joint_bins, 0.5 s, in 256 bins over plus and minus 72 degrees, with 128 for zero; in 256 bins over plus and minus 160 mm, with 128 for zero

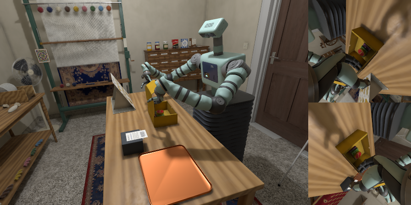R joints 50 37 -8 92 121 -112 -101, 576 -158 201, 69 52 -50, -72 52 -45, 40, tips 13 13 104, 17 65 105, 3 66 105. L joints 59 41 -22 84 125 -102 -111, 591 121 200, 63 -59 -51, 78 43 46, 40, tips 13 -13 104, 17 -65 105, 4 -65 105. Torso joints 216. Base. Camera 788 1000 576, -22 -90 -39, -96 26 -6

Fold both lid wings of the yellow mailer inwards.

119 124 136 125 131 143 137 126 128 128 128 128 128 128 128 128 128 118 126 135 126 134 142 138 124 128 128 128 128 128 128 128 128 128 128 128 128 128
